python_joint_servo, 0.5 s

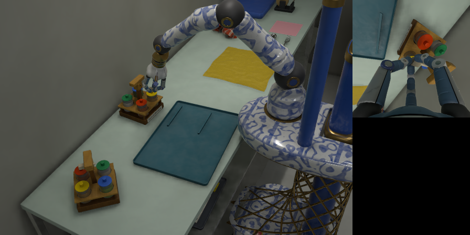R joints -31 36 -25 95 17 36 3, 615 107 982, 30 -2 -95, 95 -4 30, 9, tips 0 -6 146, 14 8 147, -14 7 146. Torso joints 577. Base. Camera -196 1207 1927, 42 -65 -63, -87 -49 -7
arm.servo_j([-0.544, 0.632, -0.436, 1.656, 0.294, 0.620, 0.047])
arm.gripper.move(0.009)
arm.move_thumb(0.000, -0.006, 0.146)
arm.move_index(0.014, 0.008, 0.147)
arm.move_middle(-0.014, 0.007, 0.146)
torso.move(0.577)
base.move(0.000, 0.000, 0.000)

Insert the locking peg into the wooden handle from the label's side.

arm.servo_j([-0.500, 0.631, -0.398, 1.649, 0.303, 0.611, -0.027])
arm.gripper.move(0.000)
arm.move_index(0.006, 0.008, 0.144)
arm.move_middle(-0.006, 0.007, 0.143)
